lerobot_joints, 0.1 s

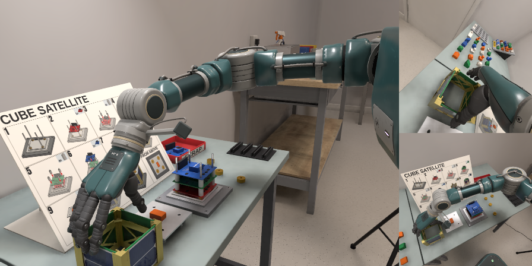R joints 85 10 -95 78 93 -47 -11, 542 190 86, 0 0 -100, 22 98 0, 96, tips 15 -21 118, 21 110 122, 4 111 124, -12 109 120, -28 108 100. Torso joints 629. Base. Camera 269 620 420, 26 -91 -31, -96 -27 -1
{"j1.pos": 85.0, "j2.pos": 10.0, "j3.pos": -94.6, "j4.pos": 78.5, "j5.pos": 92.8, "j6.pos": -47.0, "j7.pos": -11.3, "grip.pos": 100, "thumb_x.pos": 15.1, "thumb_y.pos": -21.2, "thumb_z.pos": 118.5, "index_x.pos": 20.7, "index_y.pos": 110.3, "index_z.pos": 122.3, "middle_x.pos": 4.3, "middle_y.pos": 110.5, "middle_z.pos": 123.5, "ring_x.pos": -12.4, "ring_y.pos": 108.6, "ring_z.pos": 120.4, "little_x.pos": -28.5, "little_y.pos": 107.8, "little_z.pos": 100.0, "t1.pos": 629.4, "forward.pos": 0.0, "left.pos": 0.0, "turn_left.pos": 0.0}

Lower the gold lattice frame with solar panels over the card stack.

{"j1.pos": 83.9, "j2.pos": 10.1, "j3.pos": -94.9, "j4.pos": 78.2, "j5.pos": 92.0, "j6.pos": -46.2, "j7.pos": -11.6, "grip.pos": 100, "thumb_x.pos": 15.1, "thumb_y.pos": -16.8, "thumb_z.pos": 120.4, "index_x.pos": 20.7, "index_y.pos": 95.6, "index_z.pos": 125.2, "middle_x.pos": 4.3, "middle_y.pos": 98.0, "middle_z.pos": 125.4, "ring_x.pos": -12.4, "ring_y.pos": 97.6, "ring_z.pos": 121.2, "little_x.pos": -27.9, "little_y.pos": 98.9, "little_z.pos": 105.4, "t1.pos": 629.5, "forward.pos": 0.0, "left.pos": 0.0, "turn_left.pos": 0.0}
